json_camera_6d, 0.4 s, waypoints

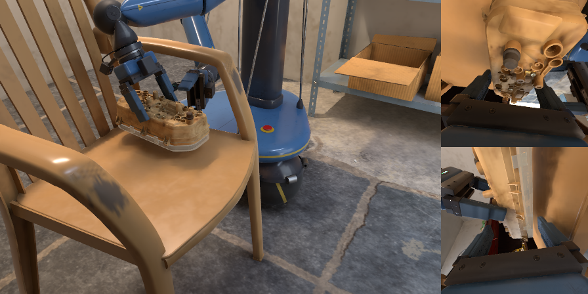R -86 -103 945, -24 56 -79, 2 82 57, 94. L -150 -94 893, 42 87 27, 56 -48 68, 92. Camera 905, 0 -86 -52
{"right": {"position": [-0.086, -0.103, 0.945], "rotation": [-0.970, -0.122, 0.209, 0.020, 0.820, 0.572], "gripper": 0.094}, "left": {"position": [-0.150, -0.094, 0.893], "rotation": [-0.718, 0.131, 0.684, 0.556, -0.482, 0.677], "gripper": 0.092}}

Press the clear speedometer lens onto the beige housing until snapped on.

{"right": {"position": [-0.091, -0.088, 0.925], "rotation": [-0.970, -0.122, 0.209, 0.020, 0.819, 0.573], "gripper": 0.094}, "left": {"position": [-0.150, -0.095, 0.894], "rotation": [-0.717, 0.132, 0.684, 0.557, -0.482, 0.677], "gripper": 0.081}}
